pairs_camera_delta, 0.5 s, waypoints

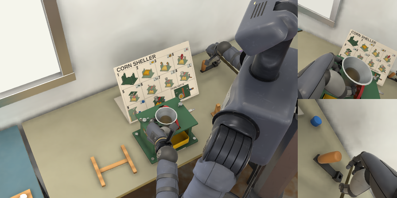R 361 -219 1796, 34 42 84, -55 -64 54, 28, tips 15 17 124, 15 76 126, 6 43 74, -10 40 66, -22 39 60. L 62 98 1328, 43 -24 87, 86 40 -32, 33, tips 15 -13 124, 15 -77 125, 6 -45 63, -10 -43 56, -22 -42 51. Base. Camera 2071, 1 -65 -76

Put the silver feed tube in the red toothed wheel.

R: position x=+0 y=+0 z=+0 rotation rx=-0.3 ry=-0.3 rz=-0.1 grip=+1 thumb thumb_x=-1 thumb_y=+0 thumb_z=+1 index index_x=+0 index_y=+0 index_z=+0 middle middle_x=+0 middle_y=+0 middle_z=-1 ring ring_x=+0 ring_y=+1 ring_z=-1 little little_x=+0 little_y=+0 little_z=-1 | L: position x=+0 y=+0 z=+0 rotation rx=-0.1 ry=+0.0 rz=+0.0 grip=+20 thumb thumb_x=+0 thumb_y=+14 thumb_z=+0 index index_x=+0 index_y=-16 index_z=+0 middle middle_x=+0 middle_y=+1 middle_z=+5 ring ring_x=+0 ring_y=+1 ring_z=+4 little little_x=+0 little_y=+1 little_z=+4 | base forward=+0 left=+0 turn_left=-0.1
